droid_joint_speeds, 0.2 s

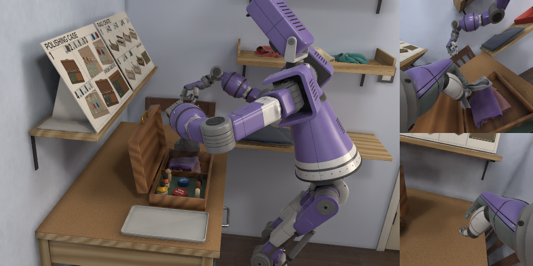R joints 58 31 -6 80 62 -70 -4, 620 -249 176, 7 45 -89, 97 19 17, 15, tips 15 26 124, 15 68 125, 7 44 75, -10 40 66. L joints 85 65 -75 112 109 -42 -44, 448 132 176, 8 -25 -97, -28 92 -26, 0, tips 15 -40 123, 18 -54 124, 7 -45 63, -10 -43 56. Torso joints 464. Base. Camera -147 1474 826, 34 -85 -39, -92 -39 5

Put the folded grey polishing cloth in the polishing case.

[0.00, 0.00, 0.00, 0.00, 0.00, 0.00, 0.00, 0.84, 0.000, 0.000, 0.000, 0.000, 0.000, 0.000, 0.000, 0.000, 0.000, 0.000, 0.000, 0.000, -0.12, 0.12, 0.05, -0.02, 0.13, 0.00, -0.23, 1.00, 0.000, 0.000, 0.000, 0.000, 0.000, 0.000, 0.000, 0.000, 0.000, 0.000, 0.000, 0.000, 0.000, 0.000, 0.000, 0.00]
